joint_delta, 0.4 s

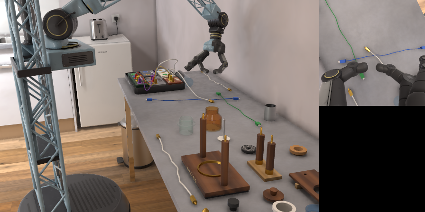R joints 24 58 27 80 -41 70 -122, 759 -175 141, -30 -24 -92, -74 66 7, 19, tips 0 -22 158, 30 124 157, 0 20 160, -30 125 157. Torso joints 574. Base. Camera -250 -1659 599, 41 85 -33, 90 -44 -3

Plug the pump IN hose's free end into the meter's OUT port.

R481511465601330409400499t500500500i500500500m500500500r500500500 B500500500
